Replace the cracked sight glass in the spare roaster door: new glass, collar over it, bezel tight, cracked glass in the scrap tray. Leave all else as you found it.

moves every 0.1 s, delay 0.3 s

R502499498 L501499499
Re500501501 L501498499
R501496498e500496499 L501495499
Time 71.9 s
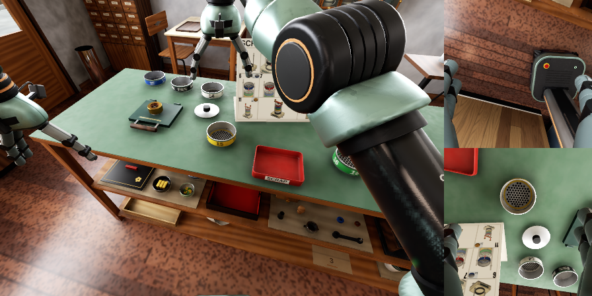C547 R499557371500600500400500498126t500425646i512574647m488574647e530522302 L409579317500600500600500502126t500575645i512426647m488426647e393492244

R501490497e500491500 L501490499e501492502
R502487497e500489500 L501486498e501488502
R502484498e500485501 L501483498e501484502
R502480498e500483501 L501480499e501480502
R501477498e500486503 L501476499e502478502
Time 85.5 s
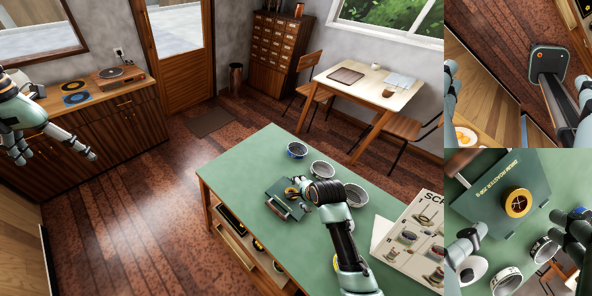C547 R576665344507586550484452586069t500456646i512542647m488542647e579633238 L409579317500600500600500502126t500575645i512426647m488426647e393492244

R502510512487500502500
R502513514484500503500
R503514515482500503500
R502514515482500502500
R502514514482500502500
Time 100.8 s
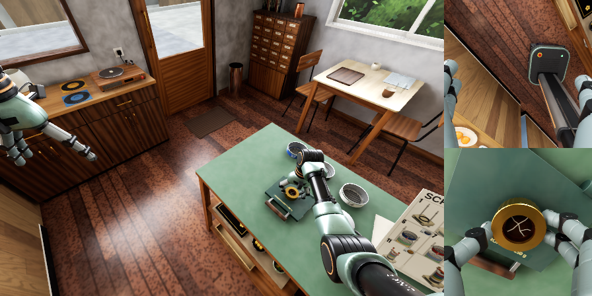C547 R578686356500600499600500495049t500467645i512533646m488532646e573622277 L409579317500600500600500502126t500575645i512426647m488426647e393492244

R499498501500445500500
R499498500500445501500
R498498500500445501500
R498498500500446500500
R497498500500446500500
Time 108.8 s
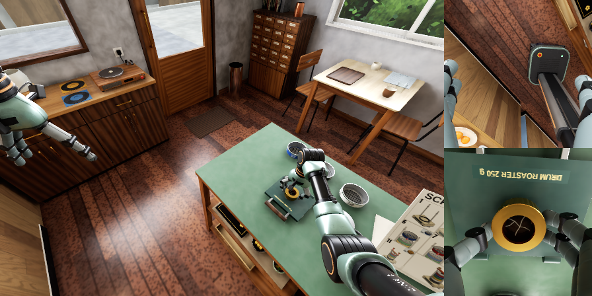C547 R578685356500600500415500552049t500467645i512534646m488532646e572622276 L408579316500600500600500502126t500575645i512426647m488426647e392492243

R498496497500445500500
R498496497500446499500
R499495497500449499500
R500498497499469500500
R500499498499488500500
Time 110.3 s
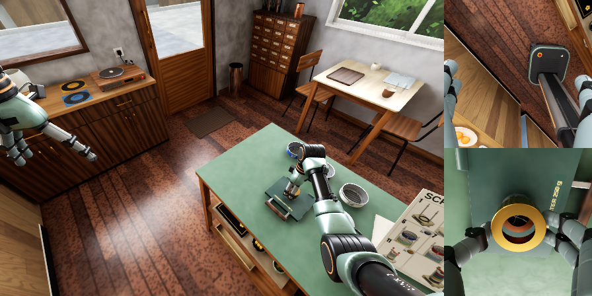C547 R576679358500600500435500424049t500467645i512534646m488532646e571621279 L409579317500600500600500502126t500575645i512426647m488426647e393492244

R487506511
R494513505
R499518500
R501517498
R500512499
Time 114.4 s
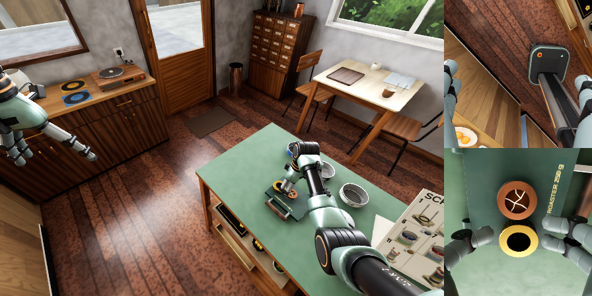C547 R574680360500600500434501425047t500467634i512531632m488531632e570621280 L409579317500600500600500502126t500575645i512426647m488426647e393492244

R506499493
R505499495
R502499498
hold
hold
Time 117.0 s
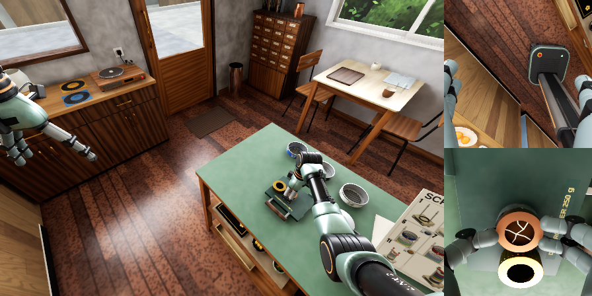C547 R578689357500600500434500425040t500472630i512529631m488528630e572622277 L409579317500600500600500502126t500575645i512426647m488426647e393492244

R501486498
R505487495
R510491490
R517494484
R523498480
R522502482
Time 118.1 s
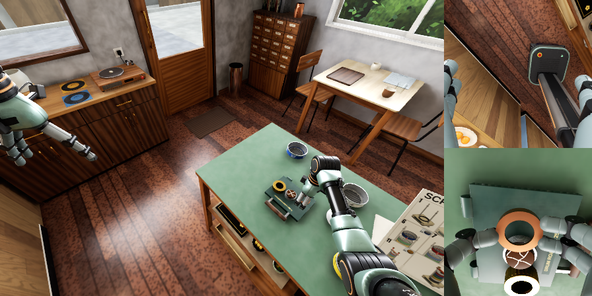C547 R589686347500600500434500425040t500472630i512529631m488528630e582625267 L409579317500600500600500502126t500575645i512426647m488426647e393492244

R500506499t500502500i500499500m500499500
Rt500499500i500501500m500501500
Rt500497500i500502500m500502500
Rm500502500
hold
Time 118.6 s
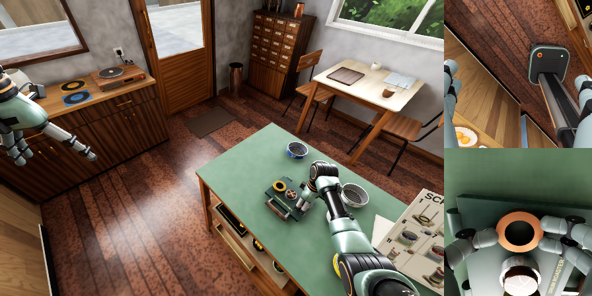C547 R589694347500600500434500425040t500472630i512530631m488528631e581625268 L409579317500600500600500502126t500575645i512426647m488426647e393492244

hold
R500500499t500499500
Ri500499500
hold
R501500499m500501500
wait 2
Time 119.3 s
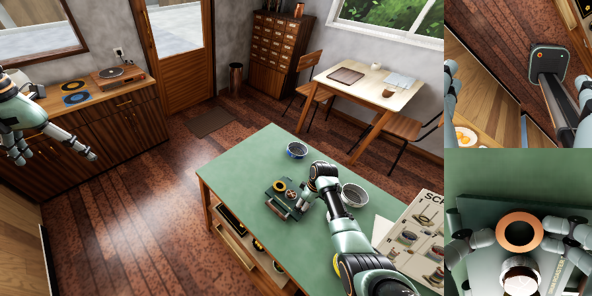C547 R589694347500600500434500425045t500468630i512531630m488530630e581625268 L409579317500600500600500502126t500575645i512426647m488426647e393492244

R500488499t500498501i500502502m500503502
R500476499t500504500i500496501m500497501
R497475502t500504499i500498499m500498499
R493483505t500506498i500496498m500496498
R484492513t500500499i500499499m500499499
R477499520t500501500i500498500m500498500
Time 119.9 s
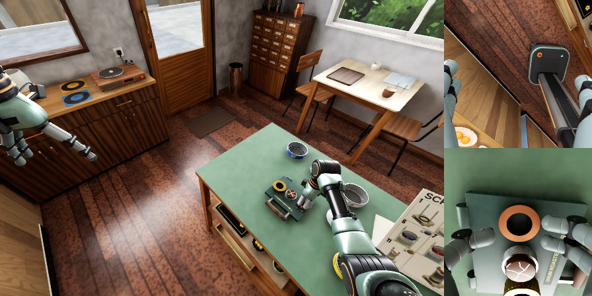C547 R589687347500600500434501425042t500470630i512529631m488530631e582625267 L409579317500600500600500502126t500575645i512426647m488426647e393492244

R478503519t500499501
R482504515t500501500i500499500m500499500
R490508508t500499500
R496512502t500500501
R500508499
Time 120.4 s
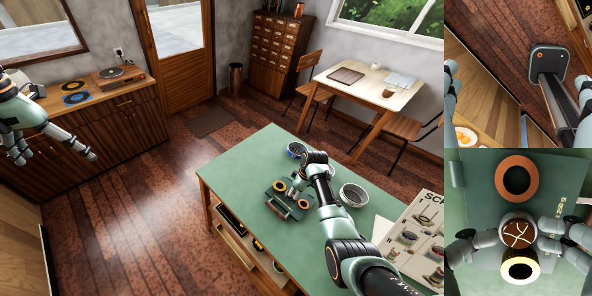C547 R579686356500600500434500425038t500472629i512527630m488527630e574622276 L409579317500600500600500502126t500575645i512426647m488426647e393492244

hold
hold
Rt500504499i500496500m500496500
Rt500505499
Ri500495500m500496500
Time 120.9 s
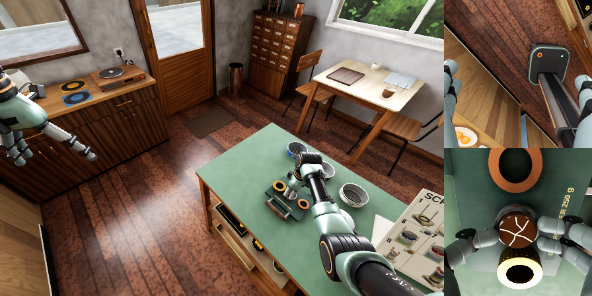C547 R578690357500600500434500425038t500472630i512527630m488527630e572622277 L409579317500600500600500502126t500575645i512426647m488426647e393492244

Rt500498500i500495501m500496501
Rt500499499i500499500m500500501
Rt500502498i500499499m500499499
Rt500506497i500498498m500498498
Rt500505498
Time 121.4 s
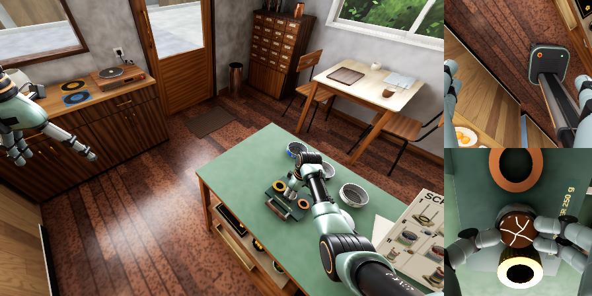C547 R578689357500600500434500425033t500473630i512523631m488523631e572622277 L409579317500600500600500502126t500575645i512426647m488426647e393492244

Rt500506499i500496499m500497499
Rm500496499
Ri500495499
hold
Rt500504498m500497499
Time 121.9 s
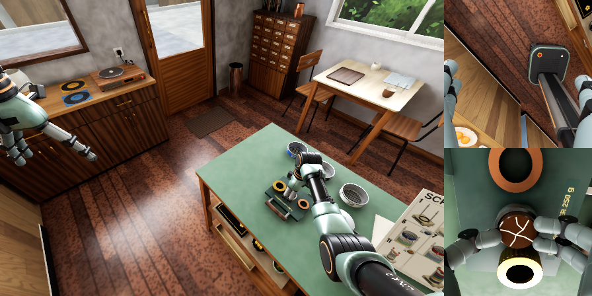C547 R578690357500600500434500425031t500475629i512523630m488523630e572622277 L409579317500600500600500502126t500575645i512426647m488426647e393492244

Rt500504499i500497499
R501498499
R501495499
R500491499
R500487498
R501479498
R501474496
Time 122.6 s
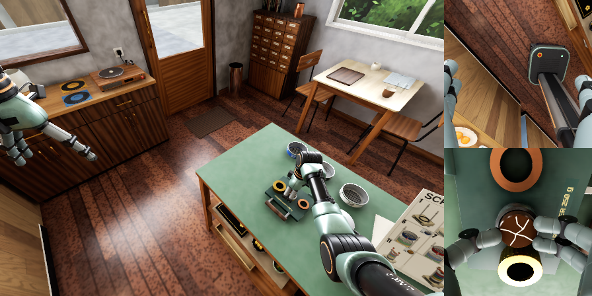C547 R578688357500600500434500425031t500475630i512523631m488522630e572622277 L409579317500600500600500502126t500575645i512426647m488426647e393492244

R501477490503504500500
R501485484506509500500
R502488478508512501500
R502489474509514501500i500496498m500498499
R502490473509515500500m500497499
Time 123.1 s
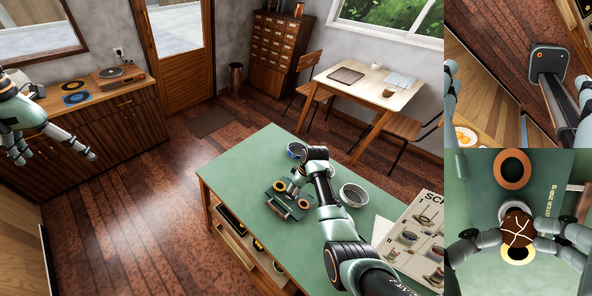C547 R578677352501600507427505431031t500475630i512523631m488522630e575625270 L409579317500600500600500502126t500575645i512426647m488426647e393492244

R502491472510515500500m500498499
R502493472510514501500
R501495472509514501500
R502497473509515502500
R502499472509515503500
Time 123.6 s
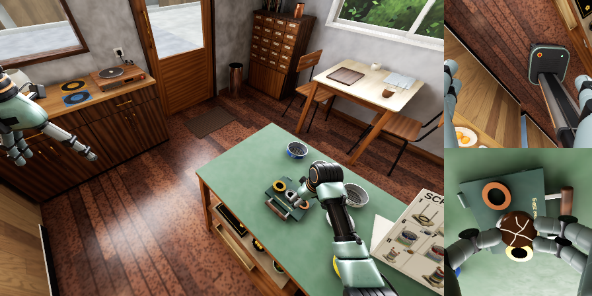C547 R579672339504597523413514453031t500475630i512523631m488522630e582631248 L409579317500600500600500502126t500575645i512426647m488426647e393492244

R502500472509514503500
R502502472509514503500
R502503472509514503500
R501502474508513502500
R501502480506510502500
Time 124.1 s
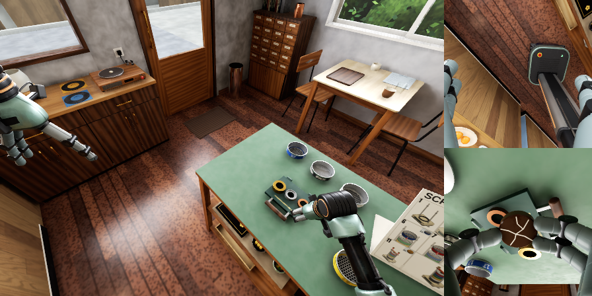C547 R580672325508592538403516482031t500475630i512523631m488522630e588630225 L409579317500600500600500502126t500575645i512426647m488426647e393492244

R501501487504506502500
R501500493502503501500
R500500498501501500500
hold
hold
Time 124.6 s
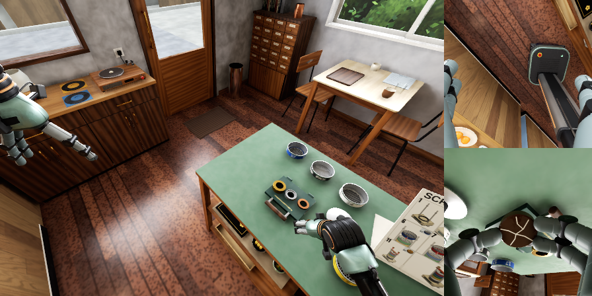C547 R581673316511588545401513499031t500475630i512523631m488522630e590626212 L409579317500600500600500502126t500575645i512426647m488426647e393491245

hold
B493497493
B482492481
B469488469
B458484459
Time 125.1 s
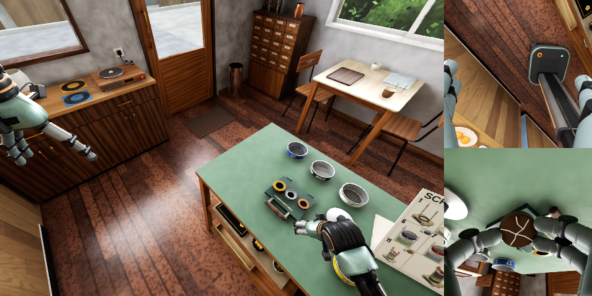C547 R581673316512588545401513499031t500475630i512523631m488522630e590626210 L409580317500600500600500502126t500575645i512426647m488426647e394491244

B450481451
B444478444
B444479443
B445480444
B449481448
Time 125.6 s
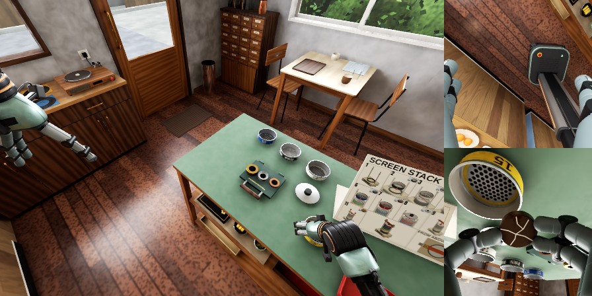C547 R580673315511588546401513499031t500475630i512523631m488522630e589626211 L409579316500600500600500502126t500575645i512426647m488426647e392492244

R498498500 B458484457
B467487466
B478491478
B491496491
L497502504
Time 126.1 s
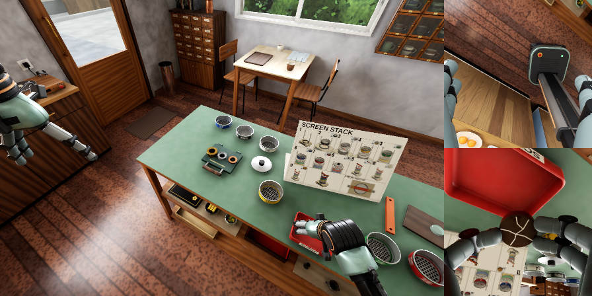C547 R580673317511588546401513499031t500475630i512523631m488522630e589626213 L408579317500600500600500502126t500575645i512426647m488426647e392491246

hold
hold
hold
hold
hold
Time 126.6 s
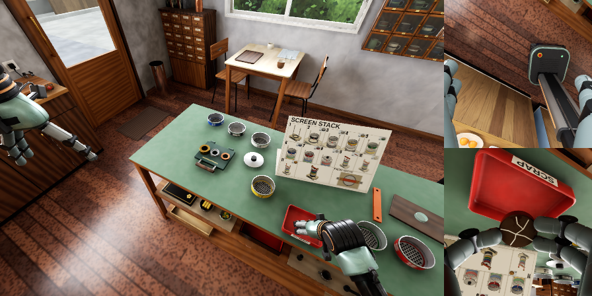C547 R581673315512588545401513499031t500475630i512523631m488522630e590626210 L409580317500600499600500502126t500575645i512426647m488426647e394491244

hold
hold
hold
R501502502496501501500
R502506504492503503500
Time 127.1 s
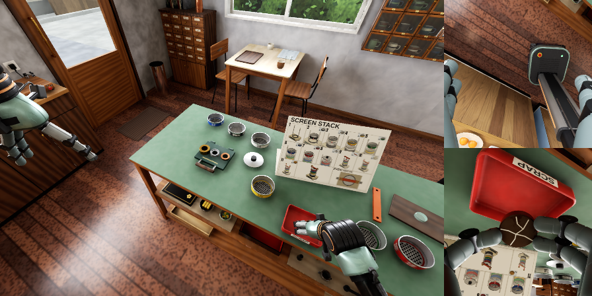C547 R580673316511588545401513499031t500475630i512523631m488522630e589626212 L408579317500600500600500502126t500575645i512426647m488426647e393492245

R503510507488505505500
R503512510484506506500
R503513512483506506500i500495498m500498500
R503513511484506505500t500504498
R503513509484506505500t500505498i500494497m500497499
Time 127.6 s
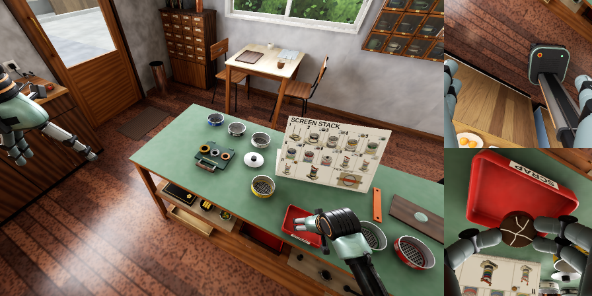C547 R581678319508596528400507504031t500475630i512523631m488522630e588630224 L408579317500600500600500502126t500575645i512426647m488426647e393492245

R502513507484506506500
R502519505490504504500i500493497m500496499
R501525503496501501500
R500523500
R500516499t500504498i500495498m500497499
